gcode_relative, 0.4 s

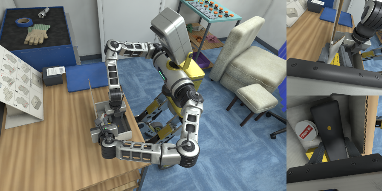R 395 57 33, 0 0 -100, -100 -2 0, 55. L 492 154 179, 1 -90 -43, -100 -1 0, 26. Base. Camera 535 647 902, -31 -61 -73, -93 35 10

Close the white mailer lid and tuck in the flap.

T1 G91 G1 X-0.4 Y-0.4 Z8.0 A0.0 B0.0 C0.0 S45.1
T2 G91 G1 X3.8 Y-2.2 Z0.1 A-0.1 B0.0 C0.0 S13.6
